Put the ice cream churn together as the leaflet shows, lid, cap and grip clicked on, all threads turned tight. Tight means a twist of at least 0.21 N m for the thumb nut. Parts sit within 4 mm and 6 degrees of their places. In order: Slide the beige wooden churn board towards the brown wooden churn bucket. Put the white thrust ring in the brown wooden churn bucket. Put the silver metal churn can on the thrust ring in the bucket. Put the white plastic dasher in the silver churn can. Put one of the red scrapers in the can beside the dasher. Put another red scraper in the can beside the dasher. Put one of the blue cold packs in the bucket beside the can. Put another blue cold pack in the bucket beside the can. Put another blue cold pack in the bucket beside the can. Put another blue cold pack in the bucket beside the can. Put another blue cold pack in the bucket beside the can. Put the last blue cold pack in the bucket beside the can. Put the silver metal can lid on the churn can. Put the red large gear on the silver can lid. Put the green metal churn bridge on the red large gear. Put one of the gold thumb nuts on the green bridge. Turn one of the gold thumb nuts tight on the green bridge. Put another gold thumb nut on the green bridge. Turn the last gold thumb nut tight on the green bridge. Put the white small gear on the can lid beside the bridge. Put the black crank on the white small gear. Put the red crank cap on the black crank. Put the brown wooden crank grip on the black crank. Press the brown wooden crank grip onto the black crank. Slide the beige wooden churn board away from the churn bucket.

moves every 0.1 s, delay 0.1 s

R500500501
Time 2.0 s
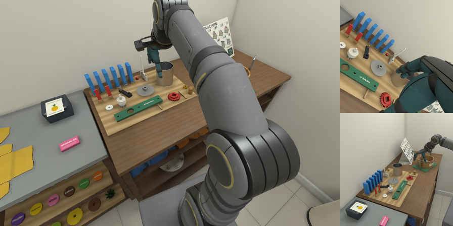C548 R489568367500600500462500593081t513490603i518589604m503590605e527545273 E478548

R500497501
R500491501e500491500
R501482501e500482500
R501473501e500475500
R501469501e499474501
R500470501e499474501
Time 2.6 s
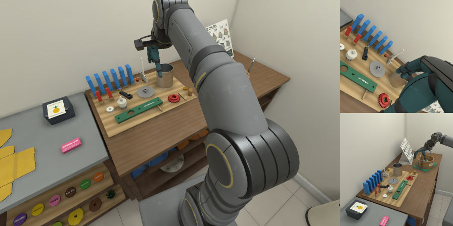C548 R489567367500600500462500593081t513490603i518589604m503590605e527545274 E478548

R500472501e500474501
R500474500e501474500
R500475500e501474500
R500479501e501474498
R501487501e500480498
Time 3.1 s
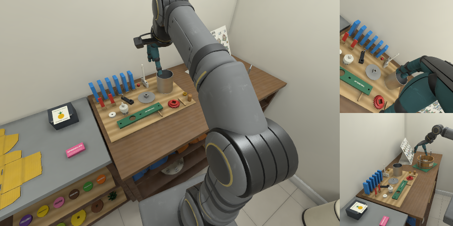C548 R489566366500600500462500593081t513490603i518589604m503590605e527545274 E478548

R501494501e500489498
hold
hold
hold
hold
B500499501
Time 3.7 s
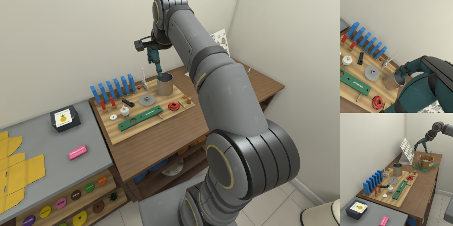C548 R489568367500600500462500593081t513490603i518589604m503590605e527545273 E478548

B502492503
B504480507
B507467512
B510456516
B512447520
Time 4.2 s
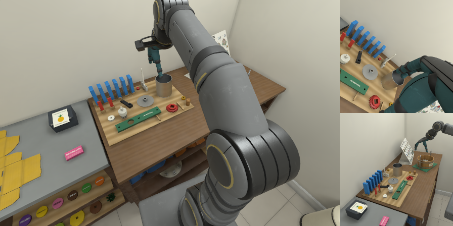C548 R489568367500600500462500593081t513490603i518589604m503590605e526545273 E478548

B514440523
B515436525
B516434525
B515434525
B514438523
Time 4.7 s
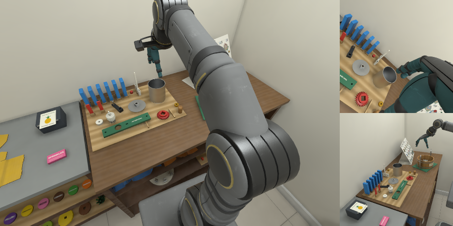C548 R489568367500600500462500593081t513490603i518589604m503590605e524545272 E478548

B512444521
B511453518
B508463514
B506475510
B503487505
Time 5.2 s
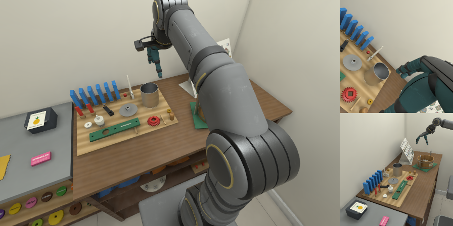C548 R489568366500600500462500593081t513490603i518589604m503590605e525545272 E478548

hold
hold
hold
hold
E501500
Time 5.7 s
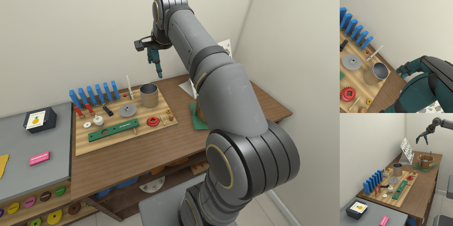C548 R489568367500600500462500593081t513490603i518589604m503590605e527545273 E478548

E514503
E540508
E568514
E583517
E575515
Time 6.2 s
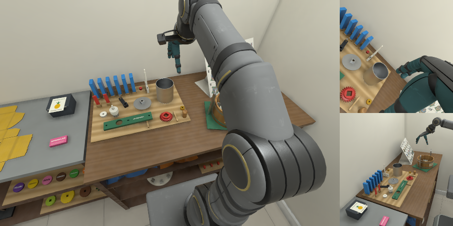C550 R512567367500600500478500598081t513490603i518589604m503590605e534544269 E487550

E549510
hold
hold
hold
hold
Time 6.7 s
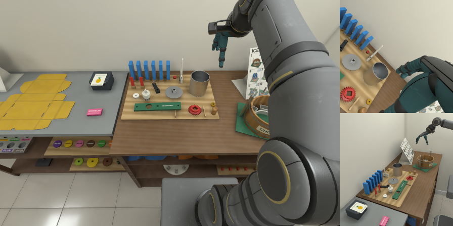C552 R541566362500600500500500600081t513490603i518589604m503590605e542544262 E500552

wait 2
R498507502500496500500t500504501i500497501m500496500
R495516504500492500500t500509501i500491501m500491500
R491528507500486500500t500511501i500489501m500488500
R488537508500481500500t500513500i500488500m500488500
R486542509500478500500t500511500i500490500m500488500
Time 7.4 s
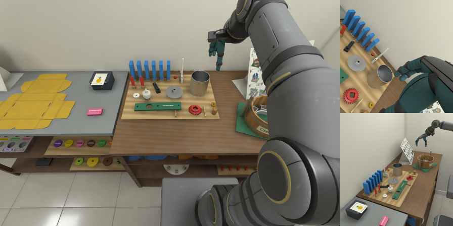C552 R539573364500600500489500599067t513499605i518579606m503580605e542544262 E500552

R485544510500478500500t500511500i500489500m500488500
R485544510500478500500t500513500i500489500m500488500
R485544510500478501500t500512500i500489500m500488500
R486544510500477501500t500501500i500498500m500499500
R486544510500477501500t501509498i500493499m500496499
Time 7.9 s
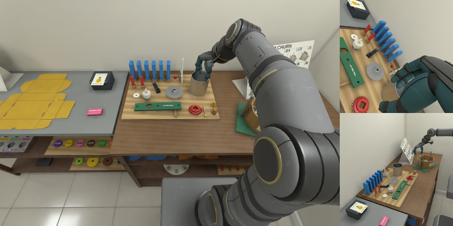C552 R533590367500600500460500591035t513515605i518564606m503563605e542544267 E500552

R485544509500477500500t500501500i500496500m500497500
R485544509500478500500t500504500m500495500
R485544509500478500500t500506499i500495499m500498499
R486544510500478500500t501520494i500486496m500494498
R486544510501477500500t500502500i500498500m500499500
